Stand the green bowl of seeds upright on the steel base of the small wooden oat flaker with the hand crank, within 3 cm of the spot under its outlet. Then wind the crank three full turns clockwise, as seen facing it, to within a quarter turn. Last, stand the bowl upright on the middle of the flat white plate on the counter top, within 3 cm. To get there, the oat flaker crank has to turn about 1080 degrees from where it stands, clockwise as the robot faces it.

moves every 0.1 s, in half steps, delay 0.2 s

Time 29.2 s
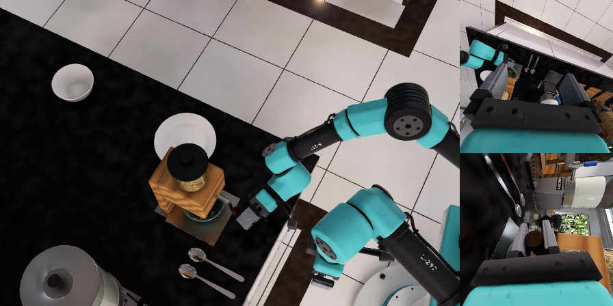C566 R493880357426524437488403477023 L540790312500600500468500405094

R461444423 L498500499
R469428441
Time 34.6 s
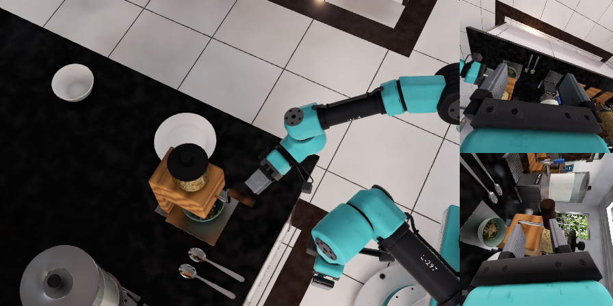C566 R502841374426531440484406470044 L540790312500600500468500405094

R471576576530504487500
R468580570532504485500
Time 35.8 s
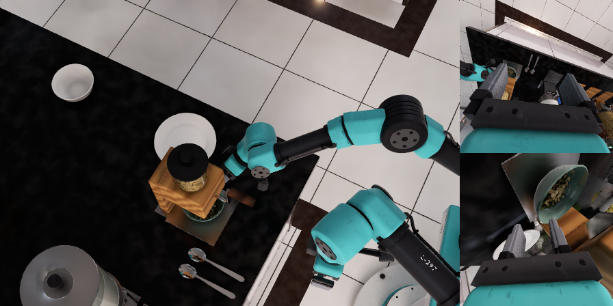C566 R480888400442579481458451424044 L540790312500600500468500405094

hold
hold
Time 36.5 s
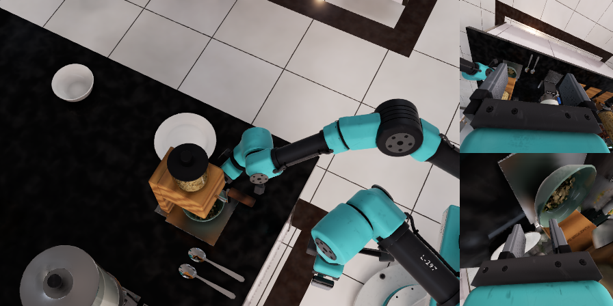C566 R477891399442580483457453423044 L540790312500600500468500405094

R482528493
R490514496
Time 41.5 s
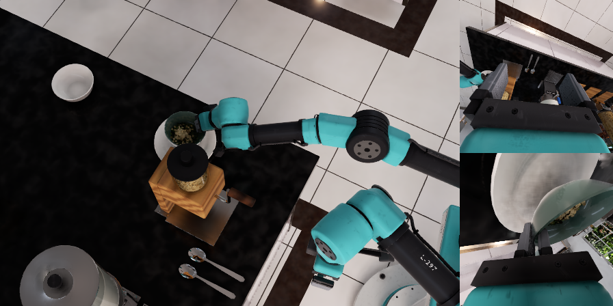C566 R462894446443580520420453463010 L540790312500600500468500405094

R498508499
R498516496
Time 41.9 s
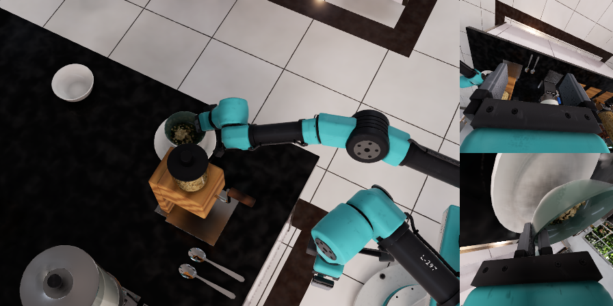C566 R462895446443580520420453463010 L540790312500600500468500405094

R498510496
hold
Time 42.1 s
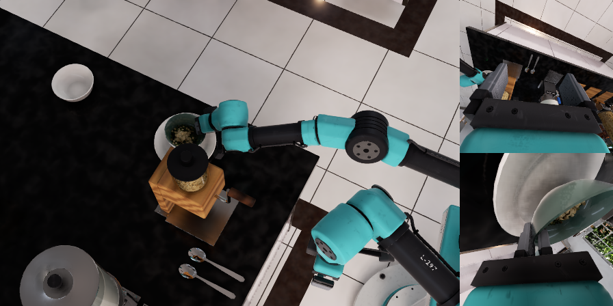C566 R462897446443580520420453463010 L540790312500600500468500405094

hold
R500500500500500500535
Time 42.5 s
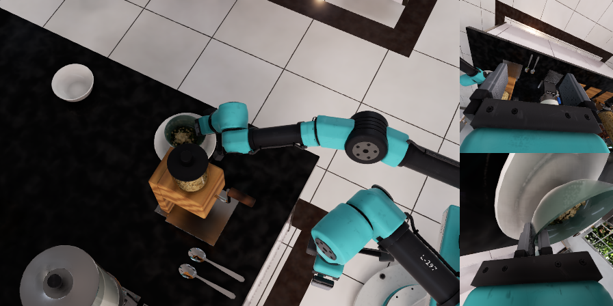C566 R462899445443580521420453463010 L540790312500600500468500405094

hold
hold
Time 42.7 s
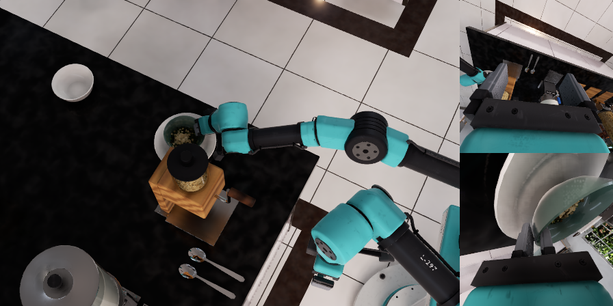C566 R462898445443580521420453463020 L540790312500600500468500405094

hold
hold
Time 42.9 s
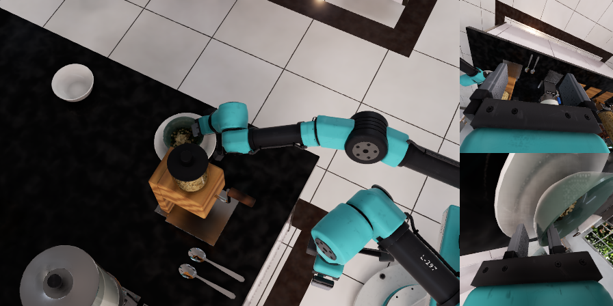C566 R462899445443580521420453463038 L540790312500600500468500405094

R504492498
R512482495
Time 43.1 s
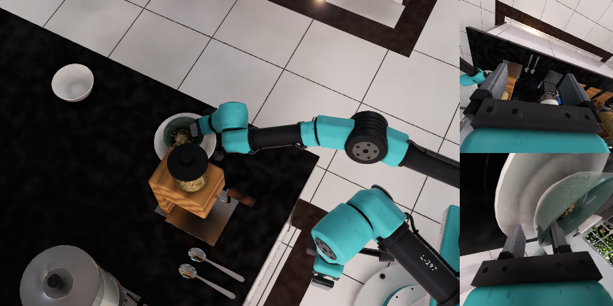C566 R462899445443580521420453463045 L540790312500600500468500405094

R523466491
R535452488
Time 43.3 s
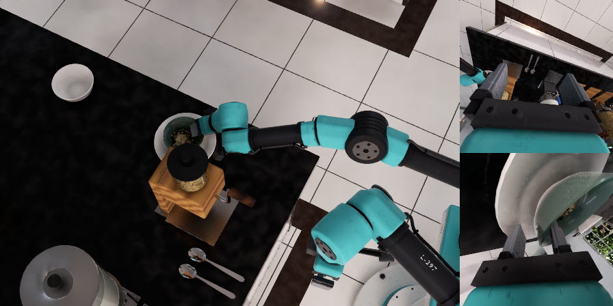C566 R462898445443580521420453463045 L540790312500600500468500405094

R544436486
R548430484
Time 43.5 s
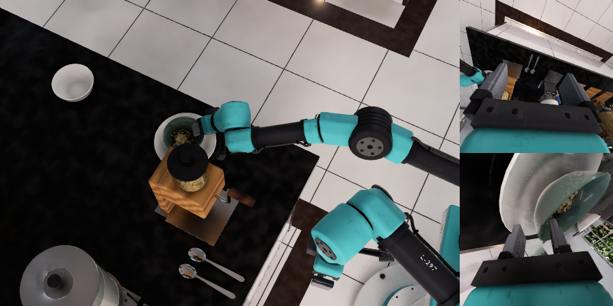C566 R465895444443580521420453463045 L540790312500600500468500405094

R546434484
R539446486
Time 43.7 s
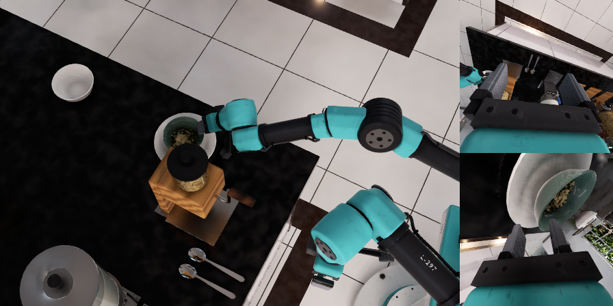C566 R469888442443580521420453463045 L540790312500600500468500405094

R528462490
R518478494
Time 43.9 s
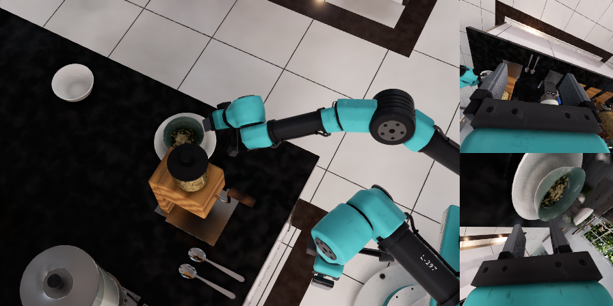C566 R474881441443580521420453463045 L540790312500600500468500405094

R508490497
hold
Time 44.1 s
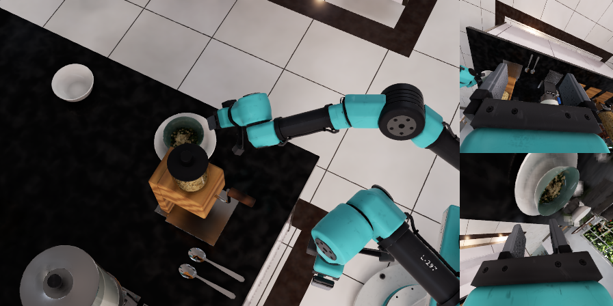C566 R478876439443580521420453463045 L540790312500600500468500405094

hold
hold
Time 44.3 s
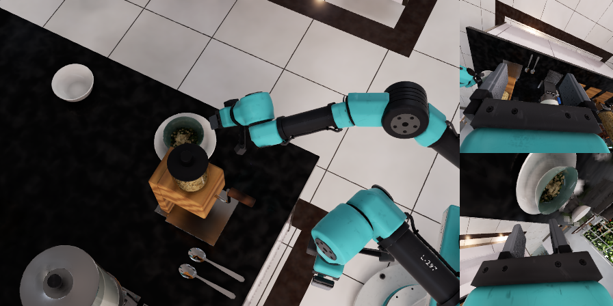C566 R479875439443580521420453463045 L540790312500600500468500405094

hold
hold
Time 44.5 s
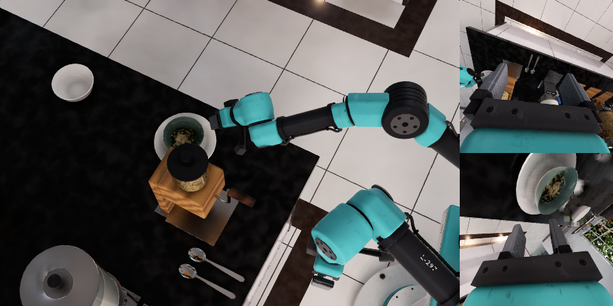C566 R479875439443580521420453463045 L540790312500600500468500405094

hold
hold
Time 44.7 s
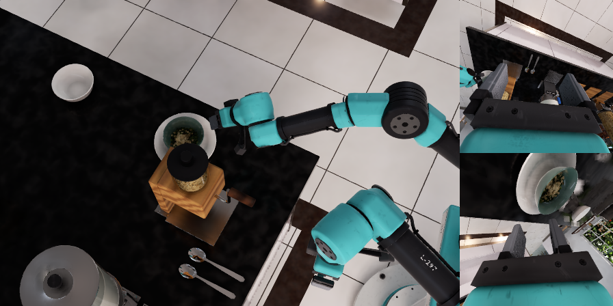C566 R479875439443580521420453463045 L540790312500600500468500405094

hold
hold
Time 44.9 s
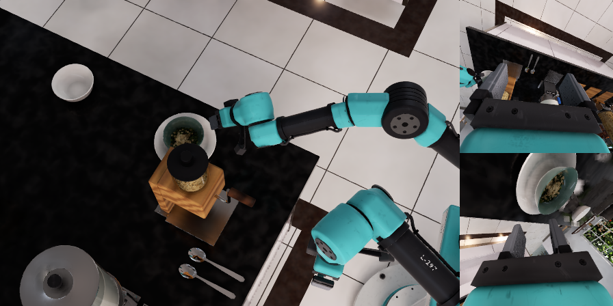C566 R479875439443580521420453463045 L540790312500600500468500405094

hold
hold
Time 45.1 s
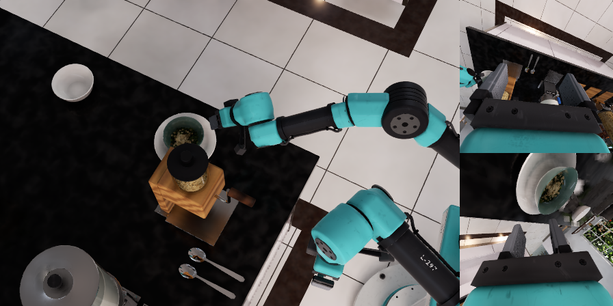C566 R479875439443580521420453463045 L540790312500600500468500405094

done
